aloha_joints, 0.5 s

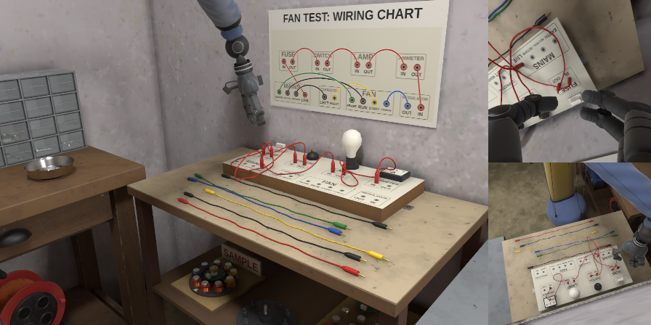R joints 87 2 -116 38 -68 4 84, 1062 -78 158, 18 -16 -97, 67 74 1, 36, tips 0 -30 158, 15 28 160, -15 28 160. Torso joints 920. Base. Camera -93 -909 496, 75 58 -32, 60 -80 -4
[1.510, 0.026, -2.026, 0.669, -1.190, 0.067, 1.457, 0.24, 0.000, -0.030, 0.158, 0.015, 0.028, 0.160, -0.015, 0.028, 0.160, 0.920, 0.000, 0.000, 0.000]

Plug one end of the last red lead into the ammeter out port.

[1.517, 0.038, -2.036, 0.698, -1.190, 0.090, 1.424, 0.19, 0.000, -0.026, 0.158, 0.015, 0.025, 0.160, -0.015, 0.025, 0.160, 0.922, 0.000, 0.000, 0.000]
